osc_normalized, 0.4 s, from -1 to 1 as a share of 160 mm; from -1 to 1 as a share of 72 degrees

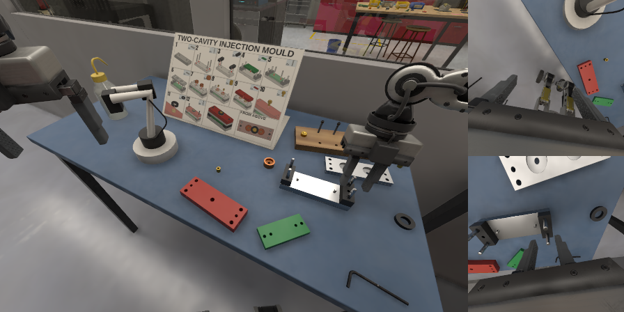R 346 -290 924, -22 10 -97, -39 -92 0, 35. L 349 250 1070, 0 0 -100, 20 -98 0, 110. Base. Camera 121 -5 1254, 70 -5 -71, -6 -100 0

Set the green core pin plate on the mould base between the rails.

[-0.090, 0.142, 0.086, -0.008, -0.023, 0.224, 0.23, 0.000, 0.000, 0.000, 0.000, 0.000, 0.000, -1.00, 0.000, 0.000, 0.000]
